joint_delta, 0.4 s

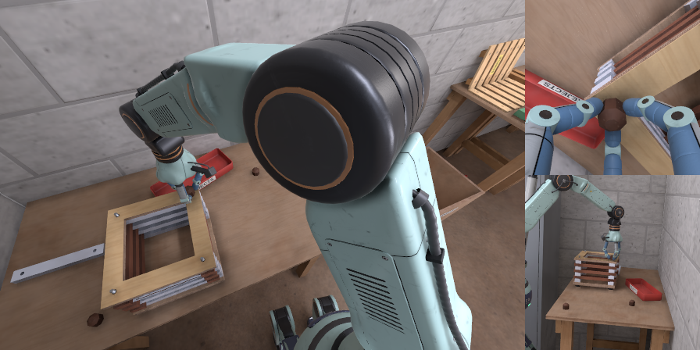R joints -38 24 90 -7 58 -80, 405 324 187, 1 1 -100, -53 85 0, 24, tips 0 -20 146, 17 11 145, -17 10 146. Torso joints 242. Base. Head -13 53. Camera 47 194 681, 59 -13 -80, -22 -98 0

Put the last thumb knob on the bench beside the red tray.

R500501497501506043485t500509496i490492494m512493494 B500500500
